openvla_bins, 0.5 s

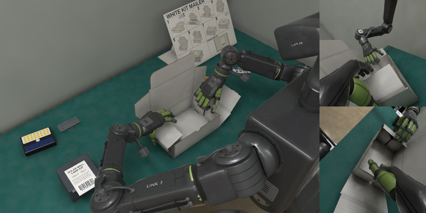R 229 -13 1300, 19 58 79, -81 55 -21, 0, tips 64 96 80, 23 81 105, 5 84 111, -14 78 105, -31 68 91. L 20 91 1174, 42 33 84, -63 78 1, 96, tips 15 14 122, 21 -97 126, 4 -99 126, -12 -98 122, -27 -92 108. Base. Camera 989, 0 -70 -71

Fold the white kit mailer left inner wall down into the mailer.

128 128 128 128 128 128 0 128 128 128 128 128 128 128 128 128 128 128 128 128 128 128 129 128 129 122 123 133 202 128 123 129 128 137 128 128 137 128 128 138 128 128 133 128 128 128 128
